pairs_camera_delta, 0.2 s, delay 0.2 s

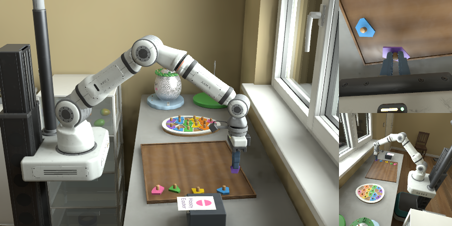R 239 186 1584, 0 94 35, -6 -35 94, 11. Camera 809, 0 -94 -35

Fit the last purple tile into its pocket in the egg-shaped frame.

position x=-46 y=-43 z=+96 rotation rx=+0.2 ry=+15.1 rz=+5.9 grip=-11
